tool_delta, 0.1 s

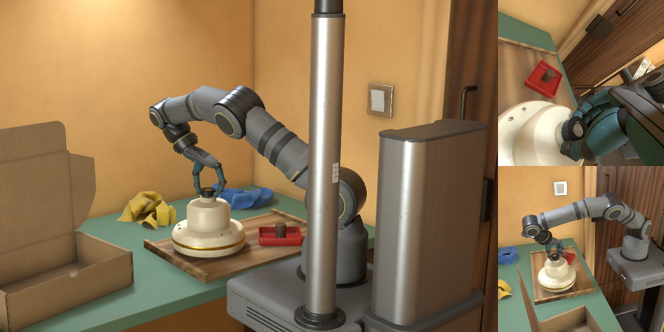R -100 458 1556, 0 100 0, 94 0 -33, 33, tips 12 15 105, 21 60 105, 5 62 105. Base. Camera 617, 0 25 97, 100 0 0

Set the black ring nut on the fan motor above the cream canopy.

R499500499500500468514t500493500i499509500m500507500 B500500500
